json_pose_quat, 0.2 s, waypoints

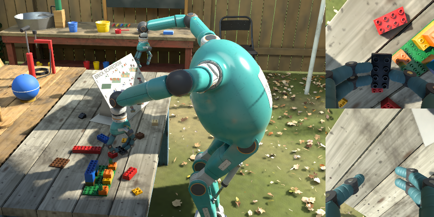R 525 -457 150, 1 0 -100, 61 79 1, 54, tips 0 -36 146, 12 35 147, -12 35 146. L 384 457 72, -1 0 -100, 64 77 0, 25, tips 0 23 130, 12 -19 131, -12 -19 131. Base. Camera -51 1692 887, 18 -88 -43, -98 -21 0
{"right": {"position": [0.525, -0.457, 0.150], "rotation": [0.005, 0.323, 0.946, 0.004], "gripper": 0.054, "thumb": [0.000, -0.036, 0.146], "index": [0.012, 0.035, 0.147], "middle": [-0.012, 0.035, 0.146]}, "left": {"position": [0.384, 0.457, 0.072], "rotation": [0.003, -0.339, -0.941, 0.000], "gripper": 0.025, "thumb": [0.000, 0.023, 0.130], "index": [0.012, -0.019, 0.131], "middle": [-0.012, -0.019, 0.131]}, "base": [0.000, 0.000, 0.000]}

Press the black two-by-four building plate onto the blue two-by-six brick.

{"right": {"gripper": 0.053}, "left": {"position": [0.401, 0.483, 0.076], "rotation": [0.001, -0.416, -0.909, -0.002], "gripper": 0.010, "thumb": [0.000, 0.016, 0.127], "index": [0.012, -0.014, 0.129], "middle": [-0.012, -0.014, 0.129]}}
